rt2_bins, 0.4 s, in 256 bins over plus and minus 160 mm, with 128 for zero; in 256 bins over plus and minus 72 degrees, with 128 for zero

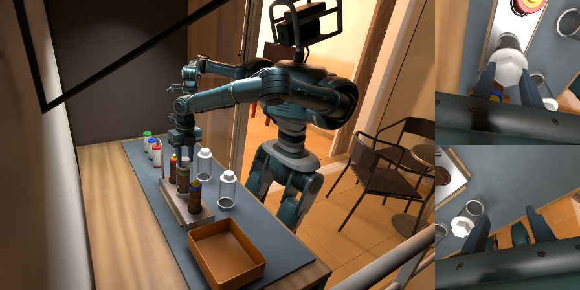R 373 -252 250, -1 0 -100, -33 -94 0, 56. L 503 -1 203, 0 0 -100, -100 -10 0, 35. Base. Camera 824 744 671, -47 -77 -44, -87 49 7

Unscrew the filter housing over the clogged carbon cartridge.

0 128 128 128 128 128 128 124 128 128 128 128 128 127 138 128 128 128
